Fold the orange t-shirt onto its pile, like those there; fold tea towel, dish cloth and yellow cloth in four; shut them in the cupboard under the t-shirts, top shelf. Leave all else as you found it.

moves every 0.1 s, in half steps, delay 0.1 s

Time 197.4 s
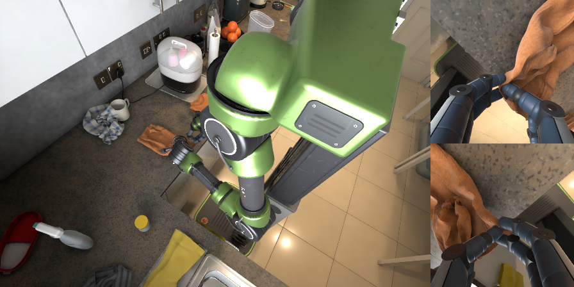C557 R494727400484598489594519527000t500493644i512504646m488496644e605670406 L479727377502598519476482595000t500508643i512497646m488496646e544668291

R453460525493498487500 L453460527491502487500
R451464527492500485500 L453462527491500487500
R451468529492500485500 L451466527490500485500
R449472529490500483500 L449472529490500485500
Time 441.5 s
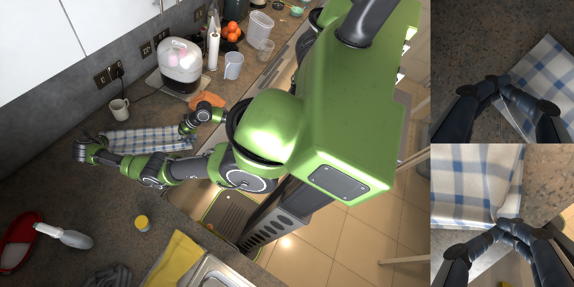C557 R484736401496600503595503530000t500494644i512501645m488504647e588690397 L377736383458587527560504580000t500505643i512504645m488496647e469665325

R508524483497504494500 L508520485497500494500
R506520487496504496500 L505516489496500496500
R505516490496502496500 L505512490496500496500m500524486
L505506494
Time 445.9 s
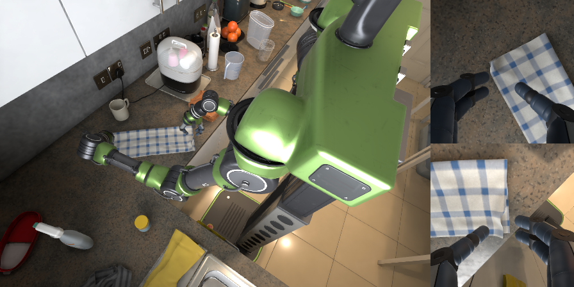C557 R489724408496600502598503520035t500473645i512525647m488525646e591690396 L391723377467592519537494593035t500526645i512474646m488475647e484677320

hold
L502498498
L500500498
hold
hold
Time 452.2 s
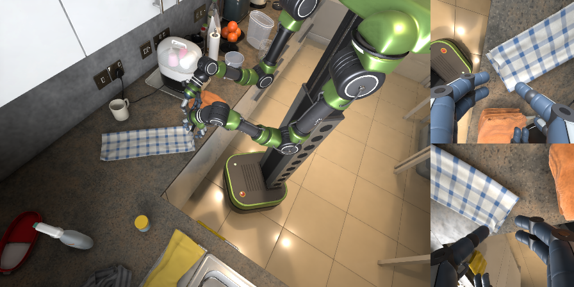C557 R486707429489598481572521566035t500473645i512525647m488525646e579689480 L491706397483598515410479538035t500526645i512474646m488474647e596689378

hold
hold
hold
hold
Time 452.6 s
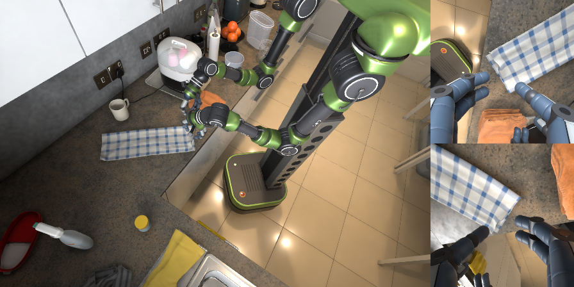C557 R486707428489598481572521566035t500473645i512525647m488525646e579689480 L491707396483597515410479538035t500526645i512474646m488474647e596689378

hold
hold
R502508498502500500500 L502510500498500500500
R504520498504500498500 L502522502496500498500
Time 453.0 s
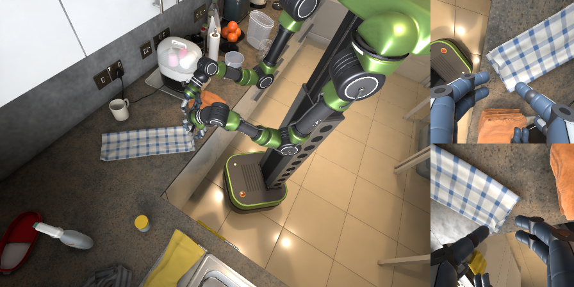C557 R486707428489598481572521566035t500473645i512525647m488525646e579689480 L491707397483598515410479538035t500526645i512474646m488474647e596689378

R506538499506502497500 L503540506494498495500
R504552496509502495500 L501552508493498493500
R504562496511502495500 L501562508493498491500
R504562496511502495500 L501564508493498491500
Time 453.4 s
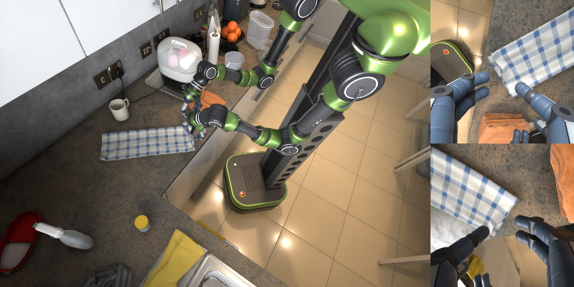C557 R486713428491598484573517567035t500473645i512525647m488525646e579689480 L491713397486598512409482538035t500526645i512474646m488474647e597689378

R504562496509502495500 L501564506493498491500
R504562496509502495500 L501564506493498493500
R504564496508502497500 L501564506492500495500
R504564498506502499500 L503564506494500495500
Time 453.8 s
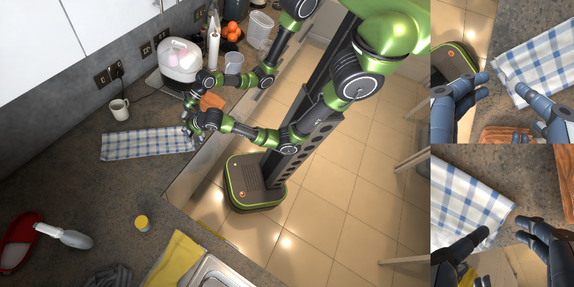C557 R487725427494599490574511567035t500473645i512525647m488525646e580689480 L491725398491599507408489538035t500526645i512474646m488474647e596689379

R504564498504500498500 L504564504
R504562498 L502562502498498498500
R502552500 L502552502
R502538500 L502540500
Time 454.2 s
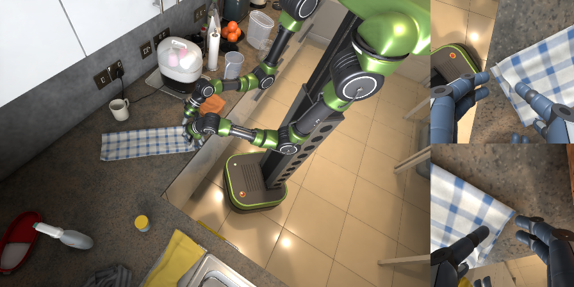C557 R487736427496600494574507567035t500473645i512525647m488525646e580689480 L491736399494600505408493538035t500526645i512474646m488474647e596689379

R502524500 L502526500
R502516500 L502516500
R502508500 L502508500
hold
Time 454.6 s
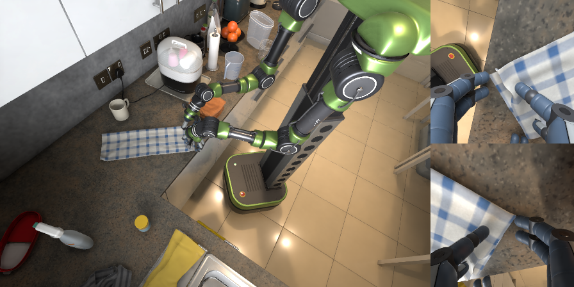C557 R487742427496600494574507567035t500473645i512525647m488525646e580689480 L491742399494600504407493537035t500526645i512474646m488474647e597689379

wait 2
R502500500 L502500500
R502502500 L502502500
R502506500 L502506500
R502508500 L502506502
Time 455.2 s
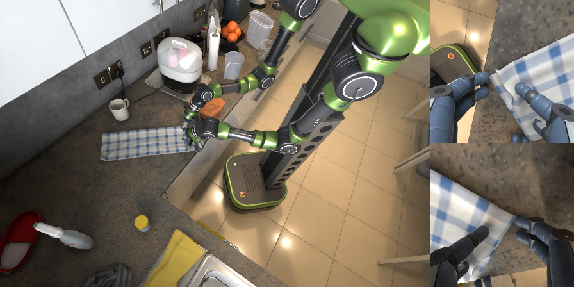C557 R487743427496600494574507567035t500473645i512525646m488525646e580689480 L491743399494600504407493537035t500526645i512474646m488474647e597689379

L500508502
hold
Ri500501501 Li500500501
Rm500501501
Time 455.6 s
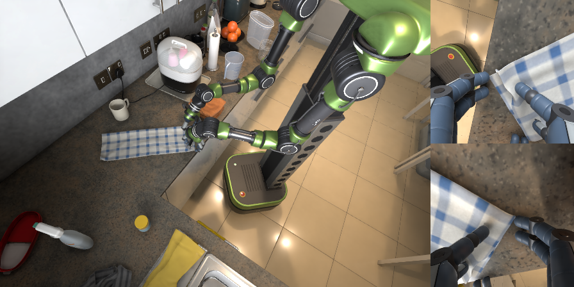C557 R487743427495600494574507567034t500473645i512525646m488525646e580689480 L491743399494600504407493537035t500526645i512474646m488474646e596689379

L502508500
hold
R500506498t500505500i500496501m500496501 Lt500495500i500504501m500505500
Rm500496500 L500506502
R498506496t500505500m500495500 L498506502t500495500i500504500
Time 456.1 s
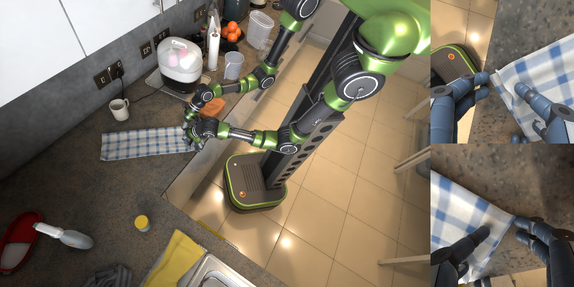C557 R487743427496600494574507567031t500476645i512524646m488524647e580689480 L491743399494600504407493537031t500524645i512475646m488476646e596689379

R496504496t500505500i500495500m500495500 Lt500495500i500505500m500504500
R496504496t500505500m500495500 L496504502t500495500m500504500
R496504496t500505500i500496500m500495500 L496504502t500495500i500504500m500504500
Rt500505500i500496500m500495500 L498504504t500495500i500504501m500504500
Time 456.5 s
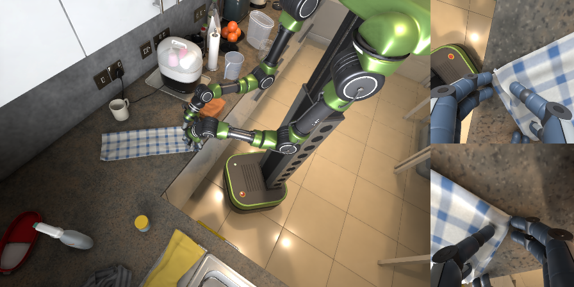C557 R486743426496600494574507567020t500482645i512520646m488518646e579689479 L490743399494600504407493537021t500518645i512479646m488481646e596689379

R498502498t500505500m500495500 L498504504t500495500m500504500
R498502498t500505500i500496501m500495500 Lt500495500i500503501m500504500
R498504498t500505500i500497501m500496500 L498506502t500495500i500504500m500504500
R498504498t500505500i500496500m500495500 L498504502t500495500i500504500m500504500
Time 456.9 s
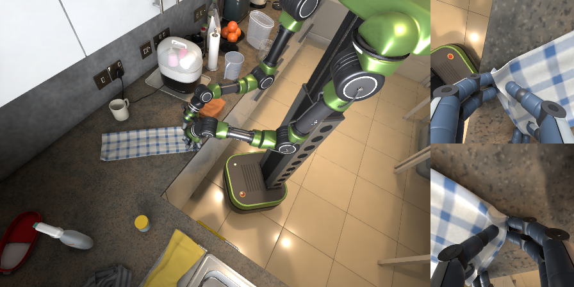C557 R486743426496600494574507567010t500487645i512516646m488512646e579689479 L490743400494600504407493537011t500512646i512482646m488486646e595689379

R498506496t500505500i500496500m500495500 L498504502t500495500i500504500m500504500
R496504496t500505500i500496500m500495500 L498504504t500495500i500503501m500504500
Rt500505500i500496501m500495500 L498504502t500494500i500503501m500505500
R500506498t500505500i500496500m500495500 L498506502t500494500i500504501
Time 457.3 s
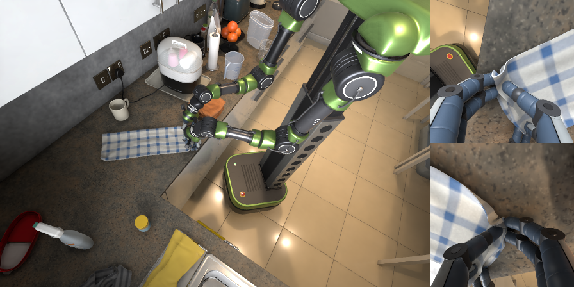C557 R485743425495600494574508567000t500493646i512512646m488508647e578689479 L489743400494600504407493537003t500508646i512486646m488488647e594689379

Rt500505500i500495500m500494500 Lt500494499i500505500m500506499
Rt500501499i500494499m500493499 Lt500498499i500505500m500506500
Rt500500499i500494500m500497499 Li500506499m500507499
Ri500494499 Li500506499m500504499
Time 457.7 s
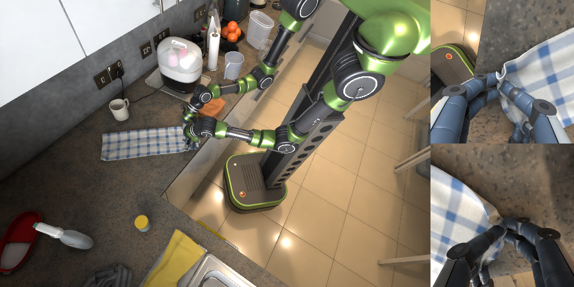C557 R485743425495600494574508567000t500493646i512509647m488506648e578689479 L488743400493600504407492537000t500505646i512490647m488491648e594688379

Ri500494499 Li500506499m500501499
Ri500494499 Li500506500
Ri500494499 L502506500i500506499
Rt500507497i500494497m500493497 Li500507499
Rt500518491i500486493m500485493 Lt500495498i500504499m500504499
Rt500527483i500479488m500478487 Lt500484492i500512495m500512495
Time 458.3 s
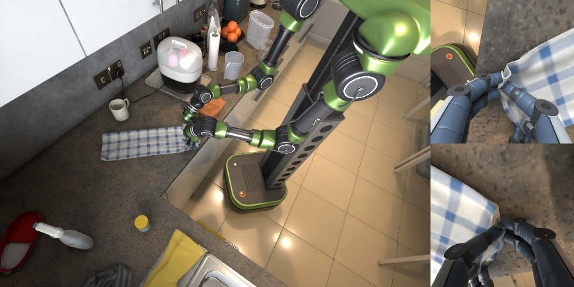C557 R485743425495600494574508567000t500493646i512506647m488505647e578689479 L488743400494600504407492537000t500507647i512494648m488491647e594689379

Rt500529481i500477487m500476486 Lt500474484i500520489m500520490
R502506502t500527482m500477487 Lt500470480i500524486m500523487
hold
Li500523487
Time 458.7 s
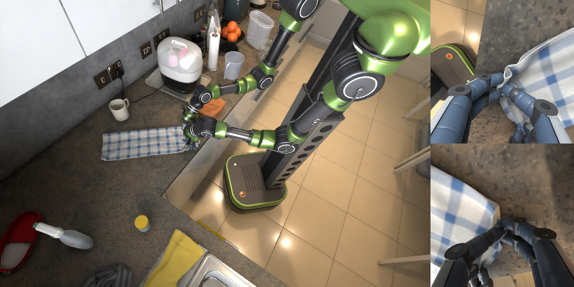C557 R485743425495600494574508567000t500495644i512505646m488503646e578689479 L488743400494600504407492537000t500504645i512495646m488494646e594689379

Lt500473482m500521489
R502504502 L502502500
R502498502 L502496500
R502490502 L502488500
R502482500 L502480500
R502472500 L504472500
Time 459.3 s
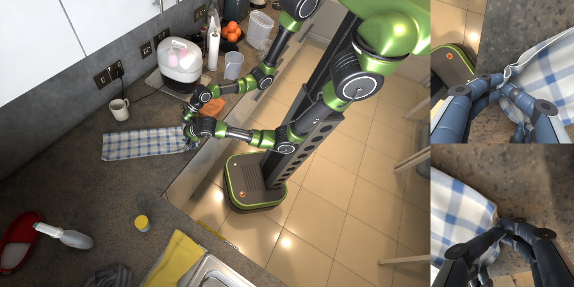C557 R485742425496600494574507567000t500495644i512505646m488502646e578689479 L488742400494600504407493537000t500504645i512495646m488494646e594689379

R504464500 L504464500
R502460500 L504460500
R502458500 L502456500
R500464500 L500464500
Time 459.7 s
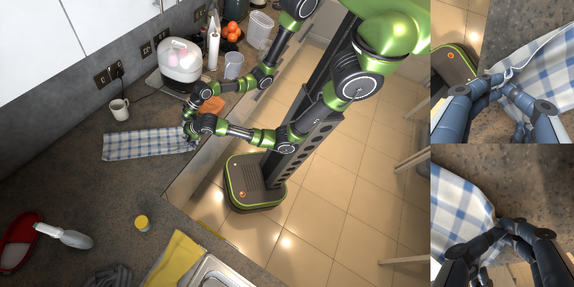C557 R485736425496600494574508567000t500495644i512505646m488502646e578689479 L489736400494600505407493537000t500504645i512495646m488494646e594689379

R502476500 L500476500
hold
R502496500
hold
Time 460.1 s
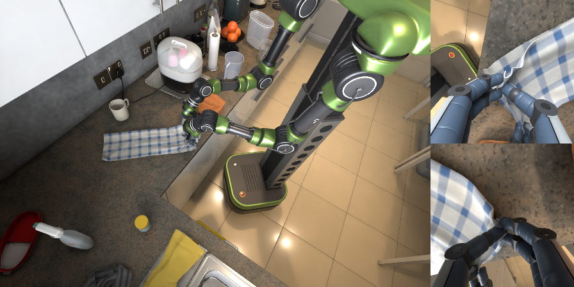C557 R485733425496600494574507567000t500495644i512505646m488502646e577689478 L488732400494600505407493537000t500504645i512495646m488494646e593688379

hold
hold
hold
L504500500
hold
hold
L502500500
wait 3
R502498504 L502500504
R501498508 L501502508
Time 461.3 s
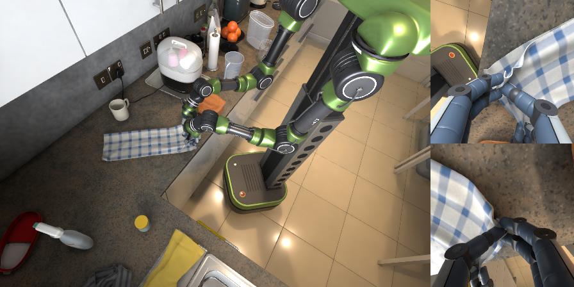C557 R485733425496600494574507567000t500495644i512505646m488502646e577689478 L489733400494600504407493537000t500504645i512495646m488494646e594688379

R500498514 L500506514
R498500518 L500508518
R498500522 L498508520
R498500522 L498510520
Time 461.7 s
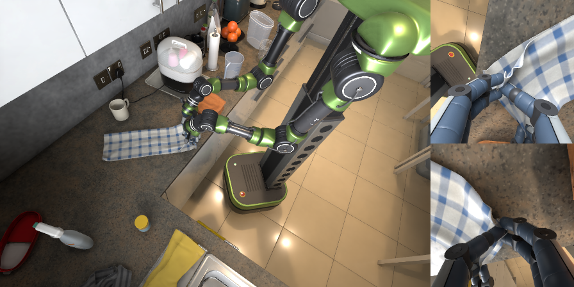C557 R484732427496600494574507567000t500495644i512505646m488502646e578689479 L488734402494600504407493537000t500504645i512495646m488494646e593688380

R500500520 L498512518498500500500
R500500516 L500514516498498498500
R500502514 L501516512
R501502512 L501518508498496496500
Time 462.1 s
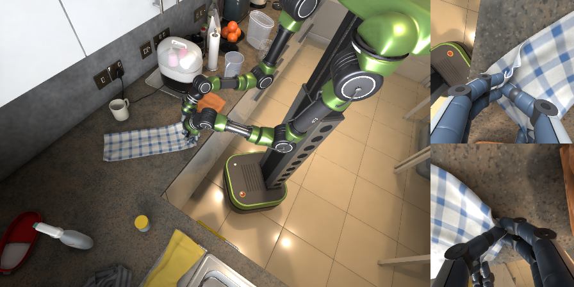C557 R484733430496600494574508567000t500495644i512505646m488502646e578689480 L488736405494600504407493537000t500504645i512495646m488494646e592688381

L502516504496496498500
R502500504 L500512500496496498500
L502508498
hold
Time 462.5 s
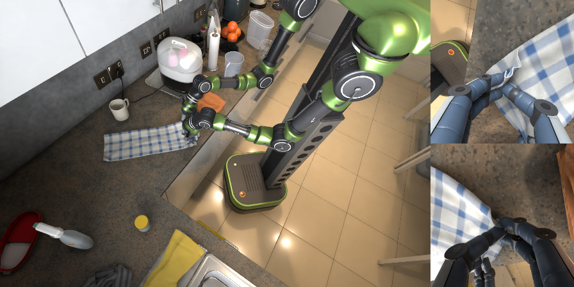C557 R484733432496600494574507567000t500495644i512505646m488502646e579689480 L487739407496600502406496535000t500504645i512495646m488495646e591688381

hold
hold
L507502495t500477485i500518490m500516491
L509502495t500498496i500500497m500499498
L511500493t500522501i500484500m500483501
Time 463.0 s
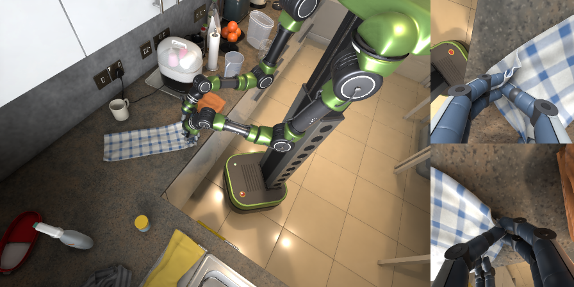C557 R484733432496600494574507567000t500495644i512505646m488502646e579689480 L488739407496600502406496535000t500504645i512495646m488494646e591688381

L511500493t500528501i500477501m500477501
L511498495t500531501i500471501m500471501
Rt500526484 L508496497t500517500i500481500m500482500
L508496497t500506500i500490500m500491500
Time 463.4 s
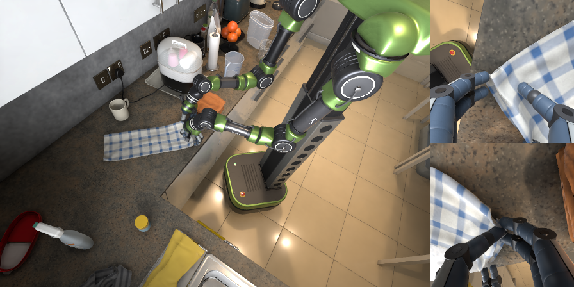C557 R484733432496600494574507567000t500495644i512505646m488502646e579689480 L489739406497600502406496535046t500534645i512470647m488470647e592688381

L510498497
L510498497
L510498497
hold
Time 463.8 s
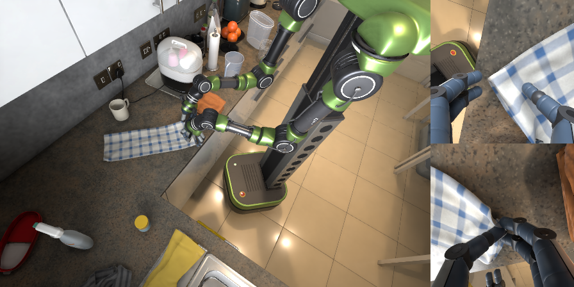C557 R484733432496600494574507567000t500495644i512505646m488502646e579689480 L491739405497600502406496535054t500536646i512465647m488465646e594688381

hold
L502496500
hold
hold
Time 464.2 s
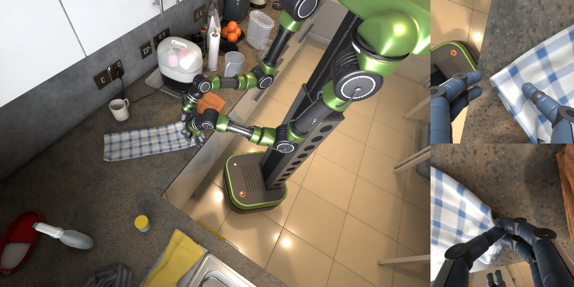C557 R484733432496600494574507567000t500495644i512505646m488502646e579689480 L491739405497600502406496535054t500536646i512465647m488465646e594689380

hold
L502498500
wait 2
L504500502500502500500
L505502507500506500500
L507506511502508500500
L507508511502510500500
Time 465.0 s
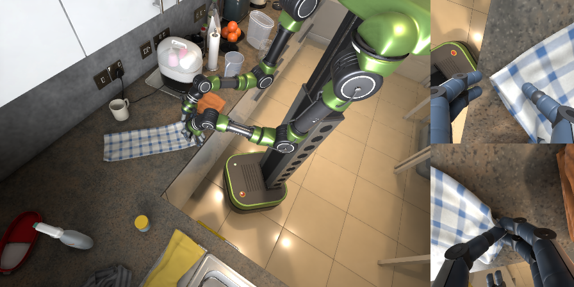C557 R484733432496600494574507567000t500495644i512505646m488502646e579689480 L491739406497600502407496536054t500536646i512465647m488465646e594689380

L507512511502508500500
L505514509500506502500
L503514506
L504510502500502500500
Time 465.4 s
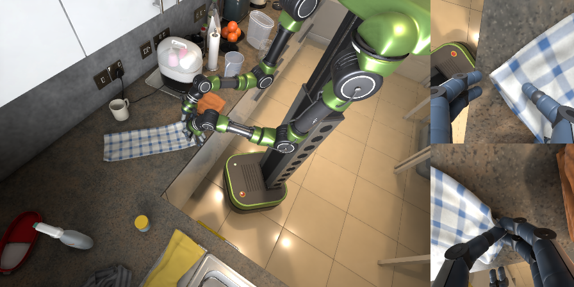C557 R484733432496600494574507567000t500495644i512505646m488502646e579689480 L492741408497600503409496540054t500536646i512465647m488465646e595689380

L502506500
hold
hold
hold
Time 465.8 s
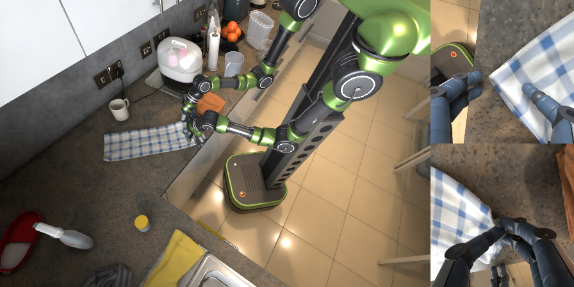C557 R484733432496600494574507567000t500495644i512505646m488502646e579689480 L492743408497600503409496541054t500536646i512465647m488465646e595689380

hold
L502500500
L502504500
L502506500
L502506500
L502506500i500501500
L502506500
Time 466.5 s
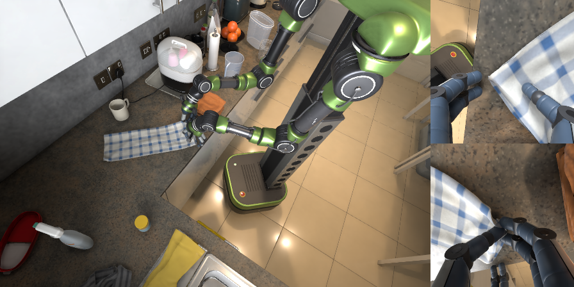C557 R484733432496600494574507567000t500495644i512505646m488502646e579689480 L492743408497600503409496541054t500536646i512464646m488465646e594689381

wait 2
Lt500495500i500505500m500505500
L500506500
L500504502t500495500
L498504502t500495500m500505500
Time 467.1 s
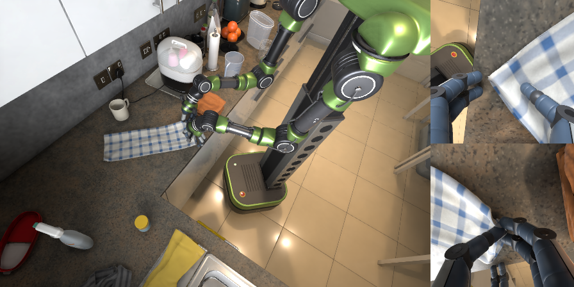C557 R484733432496600494574507567000t500495644i512505646m488502646e579689480 L492743408497600503409496541050t500533646i512465646m488467646e594689381

L498504502t500495500i500504501
L498504502t500495500i500504501m500505501
L500504502t500495500i500504500m500505500
L500504502t500495500i500505500m500505500
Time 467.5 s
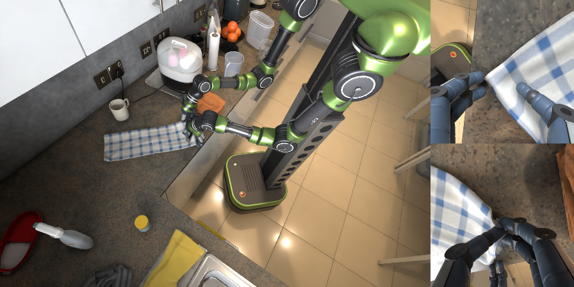C557 R484733432496600494574507567000t500495644i512505646m488502646e579689480 L491743408497600503409496541041t500527646i512467646m488471647e593688381

L500504502t500495500i500505500m500506500
L498504502t500495500i500504500m500505500
L498506502t500494500i500505500m500505500
Lt500494500m500505500
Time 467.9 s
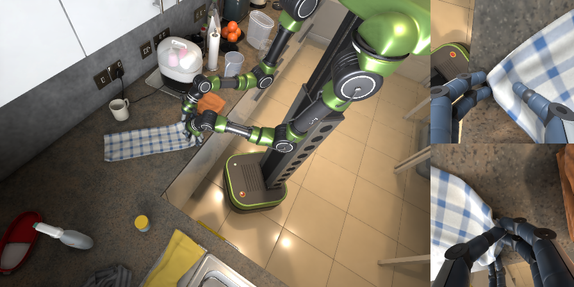C557 R484733432496600494574507567000t500495644i512505646m488502646e579689480 L491743408497600503409496541031t500522646i512470646m488477647e593688381

L500506502t500494500m500505500
L500504502t500494500i500504501m500505500
L498504504t500494500m500505500
Lt500494499i500504500m500505500
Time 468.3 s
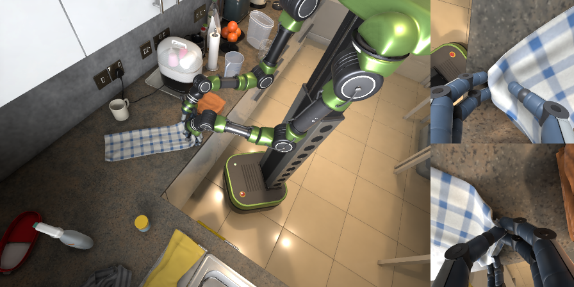C557 R484733432496600494574507567000t500495644i512505646m488502646e579689480 L490743409497600503409496541021t500516646i512473646m488483647e592688381

L500506502t500493499i500505500m500505500
L500506502t500494500i500505500m500505500
L500506502t500495500m500505500
L500506502t500494500i500504501m500505500
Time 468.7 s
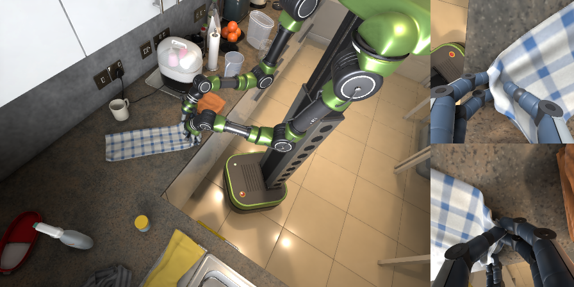C557 R484733432496600494574507567000t500495644i512505646m488502646e579689480 L489743409497600503409496541010t500509646i512476646m488489647e592688381

L500506500t500500499i500505500m500506500
L500506500t500501500i500505500m500506500
Li500505500m500507499
Li500505500m500507499
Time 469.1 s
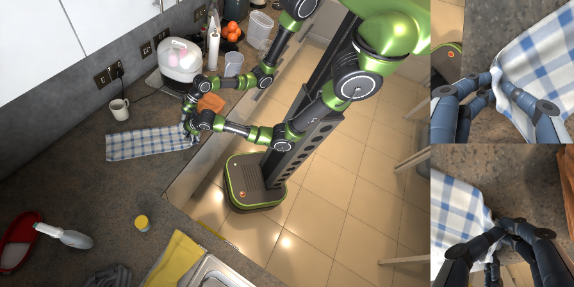C557 R484733432496600494574507567000t500495644i512505646m488502646e579689480 L488743409496600503409495541004t500508646i512481647m488493647e591688381

Li500505500
Li500505500
Li500505500
Li500505500
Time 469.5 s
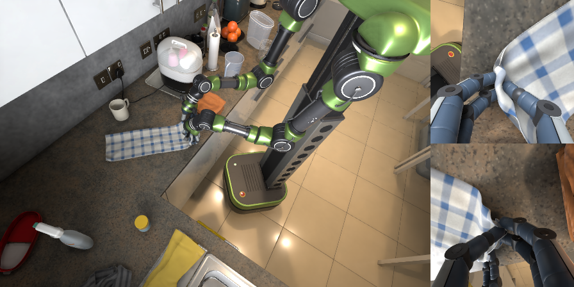C557 R484733432496600494574507567000t500495644i512505646m488502646e579689480 L488743409496600503409495541001t500509646i512486647m488495648e591688381

Li500506500m500503499
Li500506500
Li500506499
Li500507499
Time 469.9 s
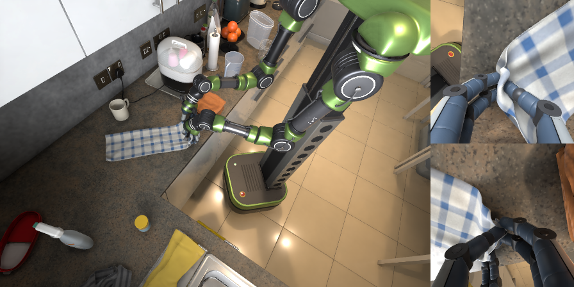C557 R484733432496600494574507567000t500495644i512505646m488502646e579689480 L488743409496600503409495541000t500510646i512490647m488495648e591688381

Li500507499
Li500507499
Lt500497499i500502499
Lt500487494i500509495m500511495
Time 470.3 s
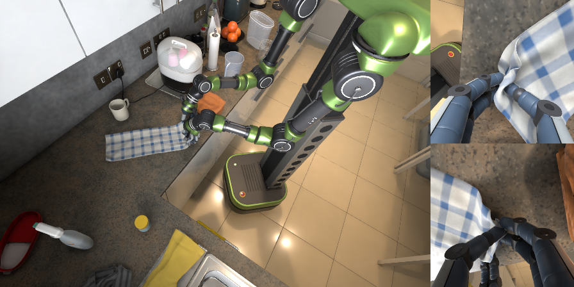C557 R484733432496600494574507567000t500495644i512505646m488502646e579689480 L488743409496600503409495541000t500509646i512494647m488495648e591688381

Lt500477487i500517491m500519490
L504506500t500469480i500524486m500526485
Lt500471481
Lt500471482i500524487
L504500500
L504494500
L504482498
L504472496
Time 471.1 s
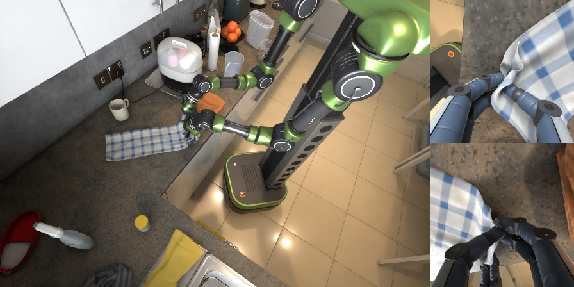C557 R484733432496600494574507567000t500495644i512505646m488502646e579689480 L488743409497600503409496541000t500508645i512494647m488496647e591688381

R502494500 L505464494
R502488500 L503458492
R502480500 L503452492
R502474500 L503450492
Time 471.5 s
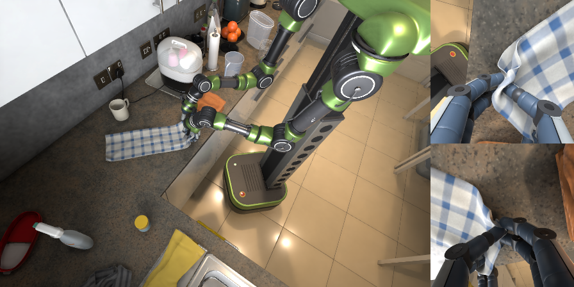C557 R484732432496600494574508567000t500495644i512505646m488502646e579689480 L489736408497600503409496541000t500508645i512494647m488496647e591688381

R502472500 L503454492
R502476500 L503462492
R502484500 L503474494
hold
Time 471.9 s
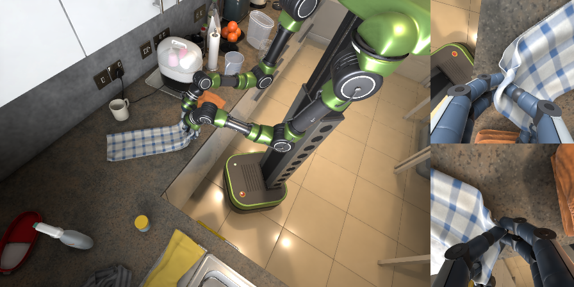C557 R484728432496600494574508567000t500495644i512505646m488502646e578689480 L489729407496600503409495541000t500508645i512494647m488496647e591688381

hold
R502500502502502500500
hold
hold
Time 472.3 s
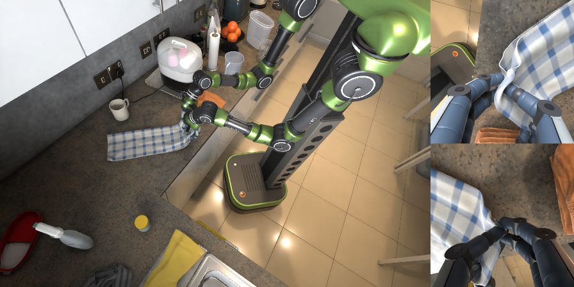C557 R484727432496600494574507566000t500495644i512505646m488502646e578689480 L489728407497600503409496541000t500508645i512494647m488496647e590688381

hold
R506492505500498500500 L508492501
R511484505 L514484502500502502500
R521474506500496502500 L524472505500504504500
R530464505502494502500 L530464505500506504500
